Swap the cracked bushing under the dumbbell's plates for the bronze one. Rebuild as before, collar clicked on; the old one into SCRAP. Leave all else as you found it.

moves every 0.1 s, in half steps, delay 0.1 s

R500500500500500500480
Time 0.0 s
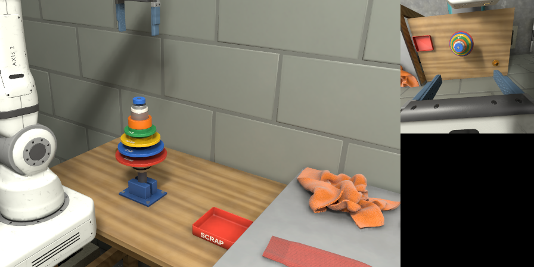C523 R459543525500600500416500555110e403494451

R500506494
R500518485500504500500
R502542469500508500500
R503568455500510500500
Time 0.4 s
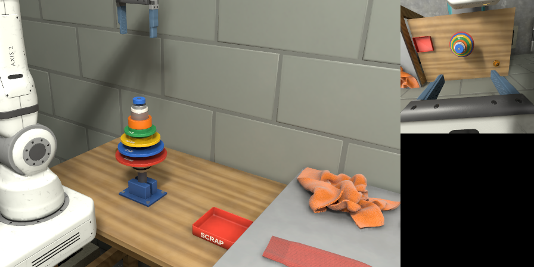C523 R459545523500600500417500556094e402494450

R504590453500512500500
R504600457500514500500
R504604468500516500500
R502604478500514500500
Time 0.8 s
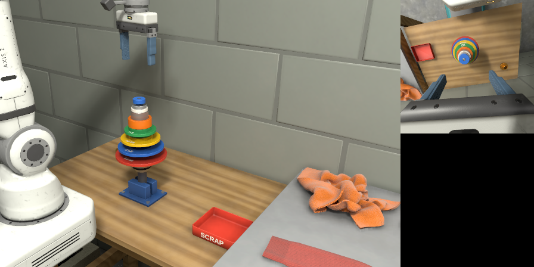C523 R460563514500600500422500563090e398494446

R501588487500512500500
R500564494500508500500
R501534497
R500514500
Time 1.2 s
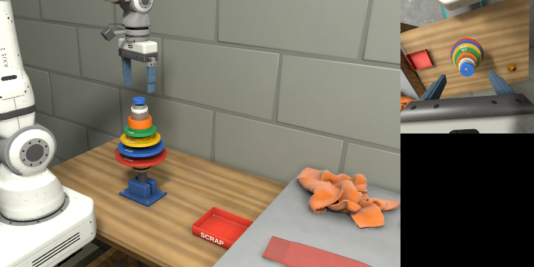C523 R460579512500600500427500569090e399494447

R500502500
hold
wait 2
R500502500
R500512500
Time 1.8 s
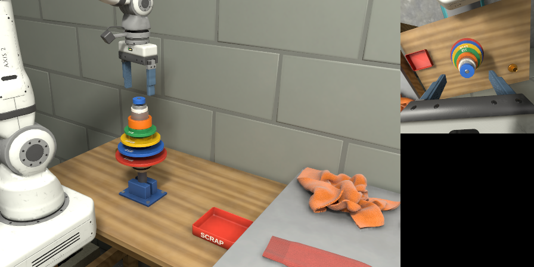C523 R460580512500600500427500568090e399494447

R499526498
R499548498
R499568498
R500578500
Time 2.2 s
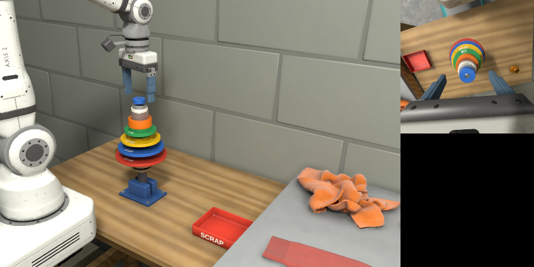C523 R460587511500600500427500568090e400494448

R500576500
R500560500
R500540500
R500524500
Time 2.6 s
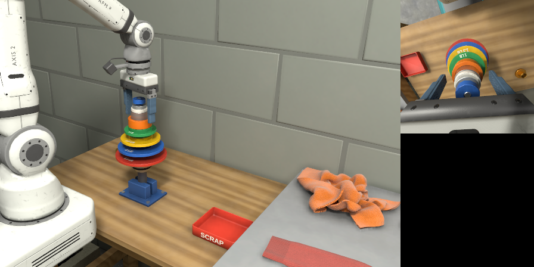C523 R460601511500600500427500568090e405494453

R499514498500502500460
R500508500500502500460
R500504500500500500460
R500502500500500500460
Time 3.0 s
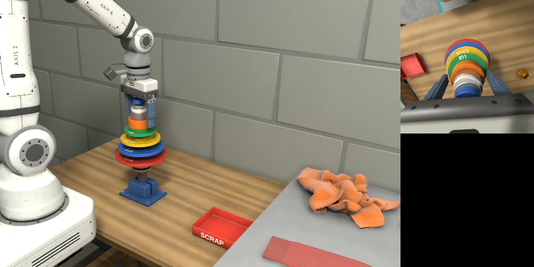C523 R460603511500600500428500569077e406494454

R500500500500500500460
R500500500500500500460
R500500500500500500490
R500500500500500500490
R500500500500500500490
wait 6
R500492500
R500482500
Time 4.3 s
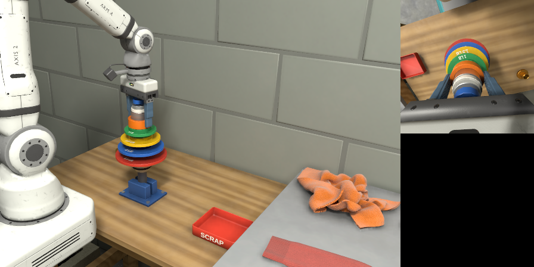C523 R460604511500600500428500569065e406494455

R500464500
R500452500
R500430500
R499416498
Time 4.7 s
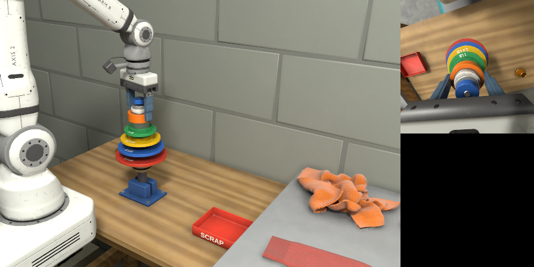C523 R460598511500600500428500569065e404494452

R502416499
R506428500500502500500
R529448497500510500500
R556468494500518500500
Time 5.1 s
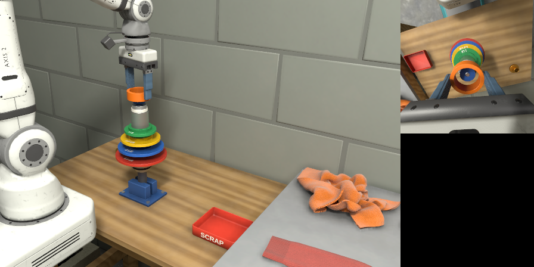C523 R461582511500600500428500569065e399494447

R586494492498526501500
R603518492498530501500
R608538489499534498500
R606552488499534498500
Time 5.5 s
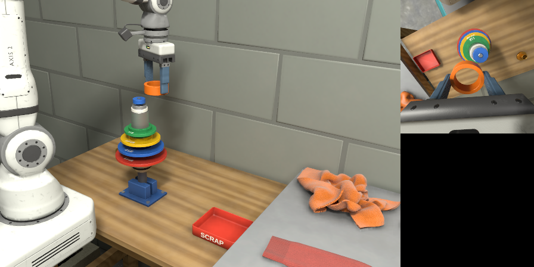C523 R475579510499600500440499580065e406494454

R600562491499534498500
R595570493499534498500
R588578494501534497500
R583582491501532497500
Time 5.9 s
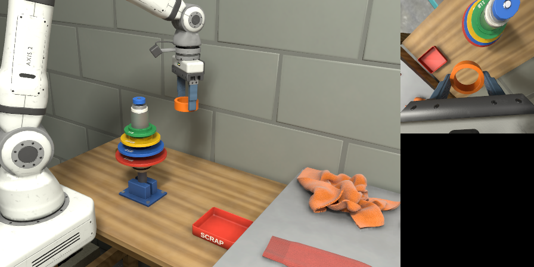C523 R496591508499600500460500592065e423497463

R581588492500532500500
R578590494500534500500
R571594494499534498500
R565596495499534498500
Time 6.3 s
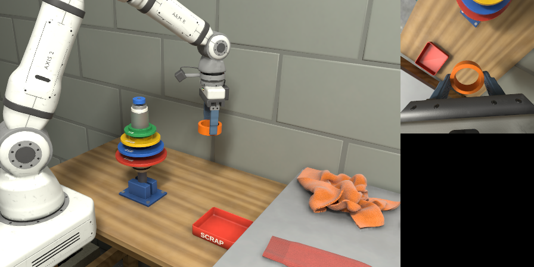C523 R514610506499600500485500599065e444505471

R560600494501534497500
R559604495502534499500
R554604495499532498500
R548606495499532498500
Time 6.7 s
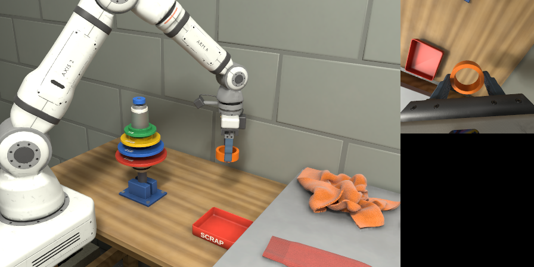C523 R525628505500600500506500600065e457513475

R538608497499532498500
R529606497502532499500
R517590499500524500500
R508568499500514500500
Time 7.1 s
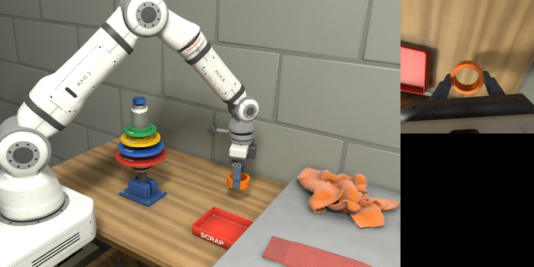C523 R533649505500600500528500596065e471526479

R500544500
R500530500
R500518500
R500512500
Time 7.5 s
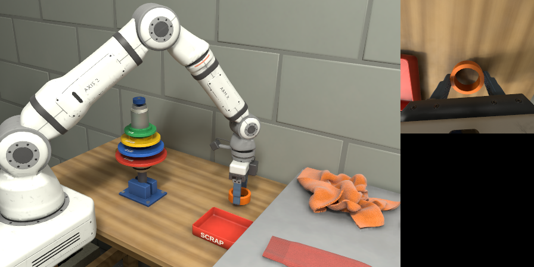C523 R534660505500600500534500594065e476532481

hold
hold
R498502501500500500525
R498500501
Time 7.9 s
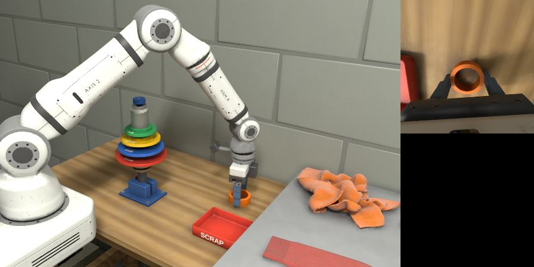C523 R534661505500600500534500594065e477533481

hold
hold
hold
hold
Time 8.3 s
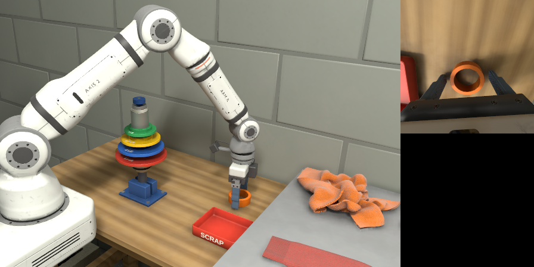C523 R534662505500600500534500594090e477533481

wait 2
R500482500
R499460498
R496428500500502500500
R487406501500506500468
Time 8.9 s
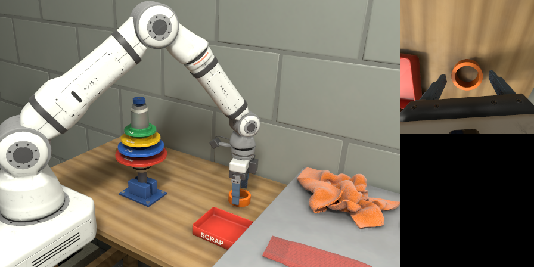C523 R534657505500600500534500594090e475531480

R473390503500508500500
R458390502500510500500
R446394505500510500500
R438398506498510501500
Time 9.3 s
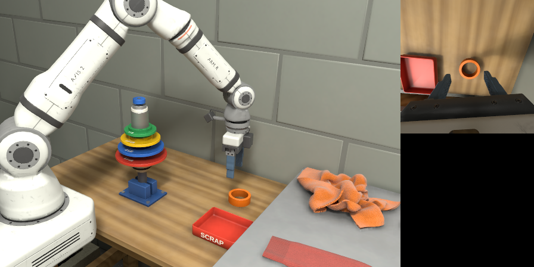C523 R528635505500600500539499592065e464519477

R430402508498510501500
R425406507501510502500
R422410506501508502500
R418414506501508502500
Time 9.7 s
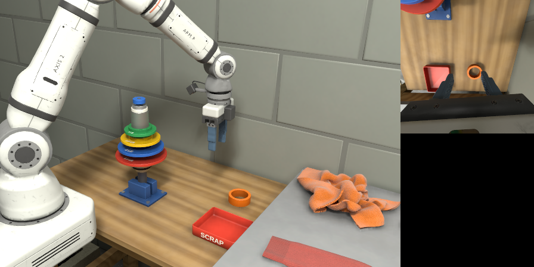C523 R513616507500600500545499589058e446506472

R414418508500510500500
R411420509500510500500
R408424508498510501500
R406428509499510503500
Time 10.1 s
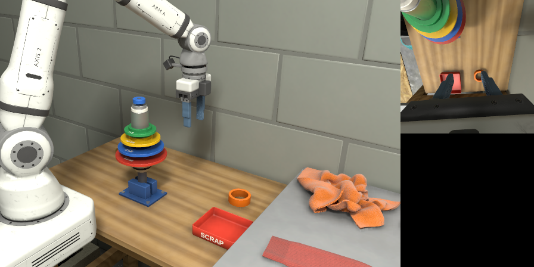C523 R496599508501600500551499586058e428498465

R402434510501510502500
R398438510501510502500
R395446509501510502500
R398456510501508502500
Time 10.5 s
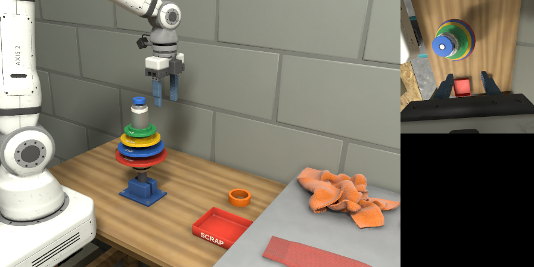C523 R476586510501600500557500582058e410494456

R415478509501506502500
R438500506498506501500
R467522505
R488532503
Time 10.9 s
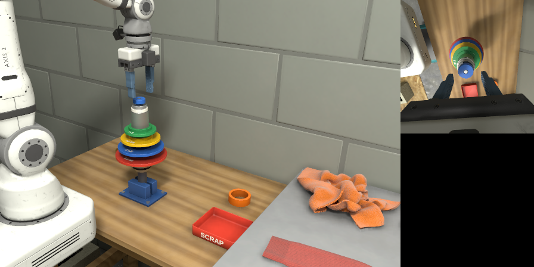C523 R461583511501600500561500579058e400494448

R498530501501500502500
R500520500501500502460
R500510500500500500460
R502506499500500500460
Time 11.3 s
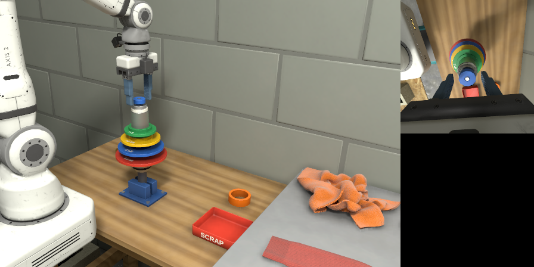C523 R460588511500600500561500579058e401494449

R503502501502500499460
R501500502502500499460
R500498500500500500462
hold
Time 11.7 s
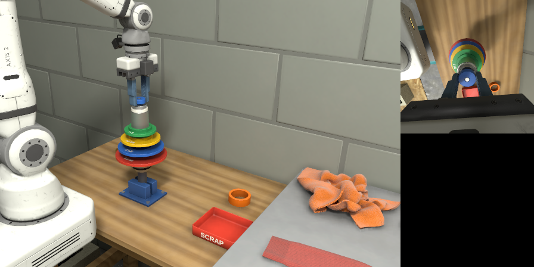C523 R460589511500600500561500579035e401494449

hold
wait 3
R501498502500454500500
R501498502500408500500
R500498500500380500500
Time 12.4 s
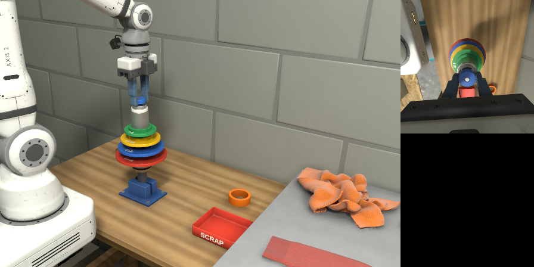C523 R460589511500600500545500589035e401494449

R500498500500378500500
R500498500500378500500
R500498500500378500500
R500498500500378500500
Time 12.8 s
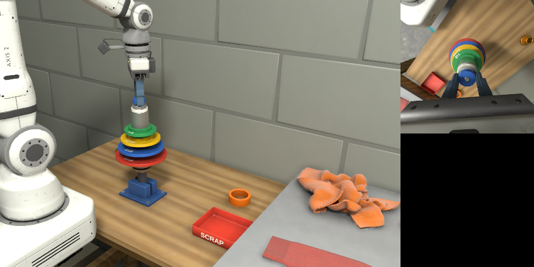C523 R460589511500600500464500593035e401494449

R500498500500380500500
R499498498500380500500
R499498498500378500500
R499498498500378500500
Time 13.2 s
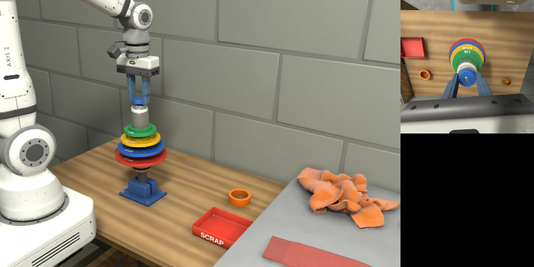C523 R460589511500600500407500536035e401494449

R501498497500378500500
R501498497500380500500
R501498497500380500500
R502498499500378500500
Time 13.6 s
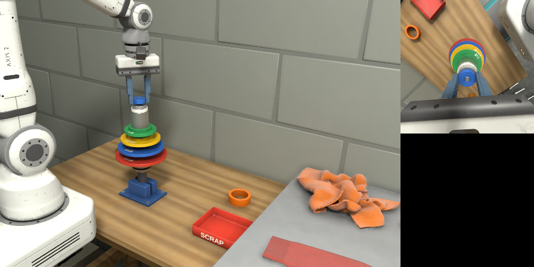C523 R460588511500600500410500455035e401494449

R502498499500378500500
R502498499500378500500
R504498498500380500500
R504498498500380500500
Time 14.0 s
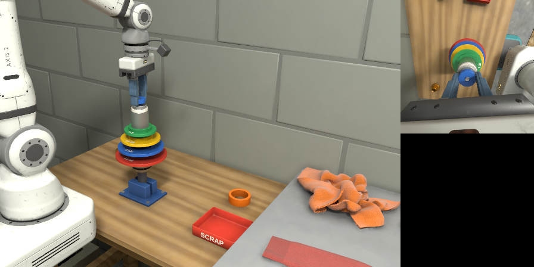C523 R460588511500600500473500404035e401494449

R504498498500386500511
R503498501500422500500
R503498501500464500500
hold
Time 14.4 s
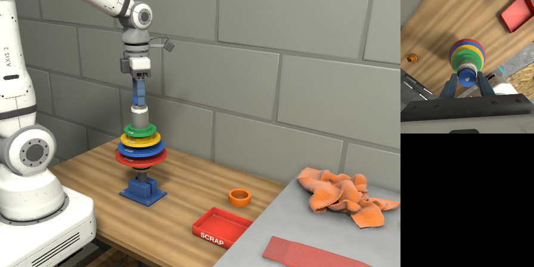C523 R460588511500600500538500407046e401494449

hold
hold
hold
R500500500500546500500
R500500500500592500500
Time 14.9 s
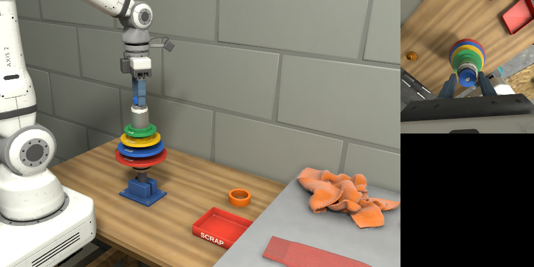C523 R460588511500600500537500407046e401494449

R500500500500620500500
R500500500500622500500
R500500500500622500500
R500500500500620500500
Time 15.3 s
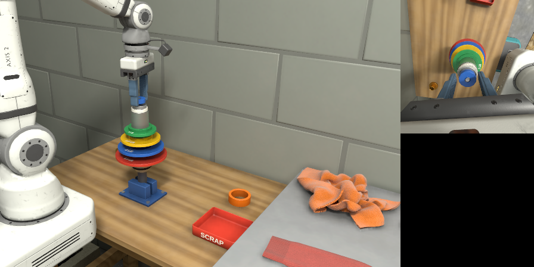C523 R460588511500600500459500409046e401494449

R500500500500620500500
R500500500500620500500
R500500500500622500500
R500498500500622500500
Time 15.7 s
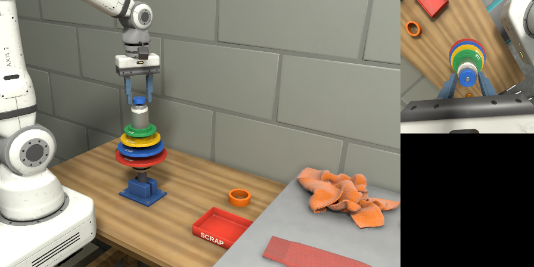C523 R460588511500600500405500469046e401494449

R500498500500622500500
R500500500500620500500
R500500500500620500500
R500500500500620500500
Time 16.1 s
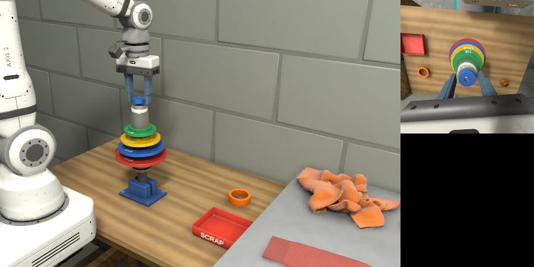C523 R460588511500600500419500558046e401494449

R500500500500622500500
R500500500500622500500
R500500500500622500500
R500500500500620500500
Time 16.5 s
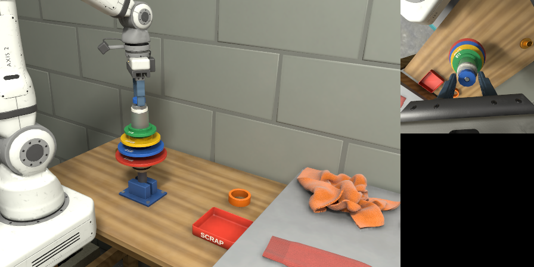C523 R460588511500600500489500599046e401494449

R500500500500620500500
R500500500500622500500
R500498500500622500500
R500498500502622499500
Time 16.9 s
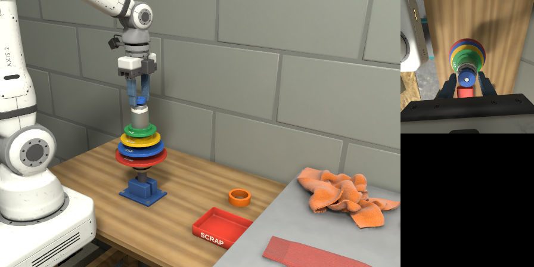C523 R460588511500600499558500581046e401494449

R500500500502620499500
R499500498500620500500
R500500500500620500500
R500500500500614500500
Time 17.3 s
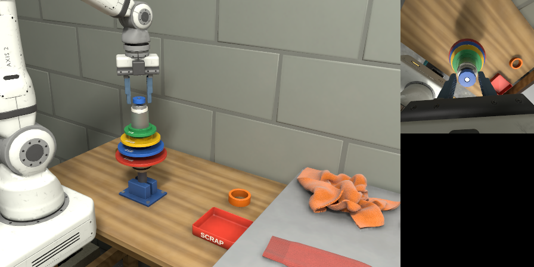C523 R460588511500600500599500512046e401494449

R500500500500576500500
hold
hold
R500500500500500500460
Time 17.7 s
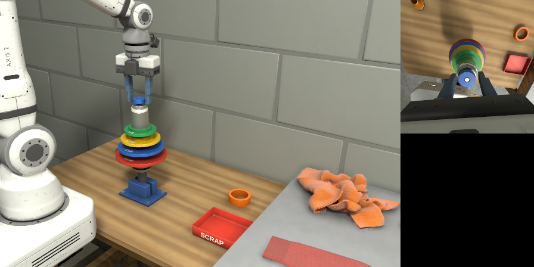C523 R460588511500600500595500468046e401494449

R500500500500500500460
R500500500500500500460
R502500499500500500464
R502500499500492500500
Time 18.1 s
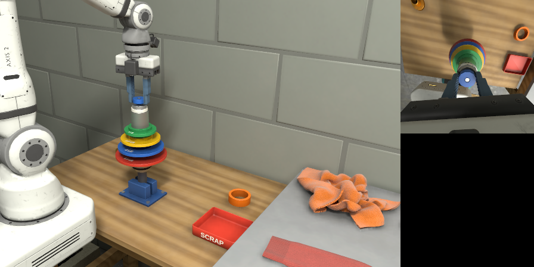C523 R460588511500600500595500468035e401494449

R502500499500454500500
R502500499500410500500
R502498499500384500500
R502498499500378500500
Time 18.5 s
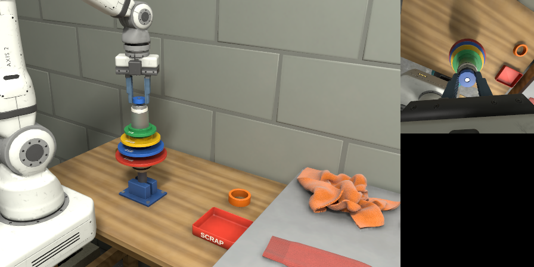C523 R460588511500600500600500507035e401494449

R502498499500378500500
R502498499500378500500
R502498499500378500500
R502498499500378500500
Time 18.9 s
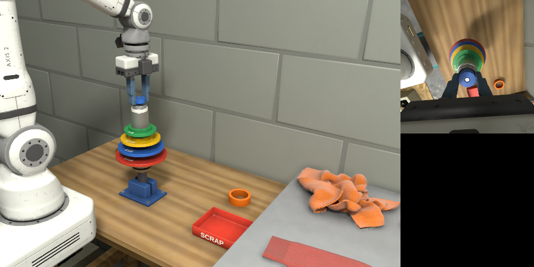C523 R460588511500600500562500578035e401494449

R502498499500378500500
R502498499500376500500
R502498499500376500500
R502498499500378500500
